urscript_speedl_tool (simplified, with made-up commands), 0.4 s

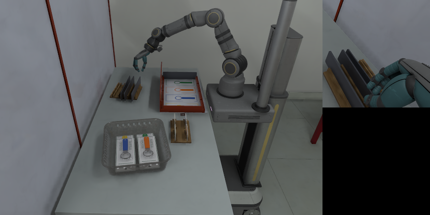R -115 604 1291, -1 98 -18, -97 -6 -23, 9, tips 13 29 104, 20 50 106, 6 50 105. Base. Camera 731, 0 55 83, 100 0 0

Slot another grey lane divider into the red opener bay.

speedl(in_tool([0.036, 0.113, 0.074, -0.11, 0.01, 0.56]), a=5)
rq_move(225)
set_thumb([0.000, 0.000, 0.000])
set_index([0.000, 0.000, 0.000])
set_middle([0.000, 0.000, 0.000])
set_base([0.000, 0.000, 0.000])
